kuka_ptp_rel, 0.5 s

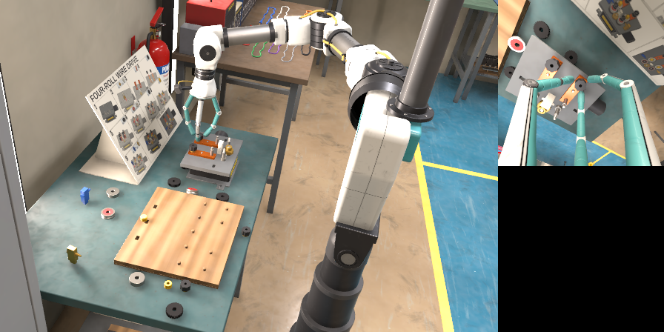R joints 90 66 -101 89 -90 78 -79, 523 -372 99, 1 1 -100, 23 -97 0, 32, tips 0 -23 199, 19 11 200, -19 12 200. Torso joints 428. Camera 86 879 918, 17 -80 -57, -95 -29 12

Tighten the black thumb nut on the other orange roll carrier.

PTP_REL {A1 0.36, A2 -0.08, A3 -0.80, A4 -0.17, A5 0.44, A6 -0.40, A7 -7.20}
GRIP(32.0)
SET_torso({t1 1.0})
